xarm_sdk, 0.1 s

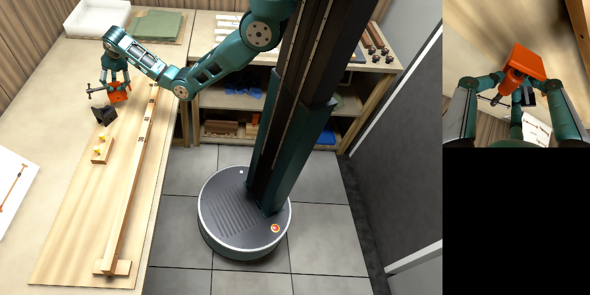R 456 -399 116, 24 4 -97, 11 99 6, 26, tips 0 -31 153, 14 8 150, -14 8 150. Base. Camera 469 527 843, -29 -53 -79, -90 43 5
arm.set_servo_cartesian([456.5, -398.8, 115.8, 176.2, 13.8, 172.7])
arm.set_gripper_position(147)
arm.move_thumb(0.0, -31.3, 152.8)
arm.move_index(13.5, 7.8, 149.5)
arm.move_middle(-14.2, 8.2, 150.5)
base.move(0.0, 0.0, 0.0)

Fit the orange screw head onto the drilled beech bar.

arm.set_servo_cartesian([446.9, -369.4, 140.8, 177.0, 14.6, 176.4])
arm.set_gripper_position(58)
arm.move_thumb(0.0, -2.3, 138.8)
arm.move_index(4.5, -4.2, 142.5)
arm.move_middle(-6.1, -2.9, 145.1)
base.move(0.1, 0.0, 0.0)
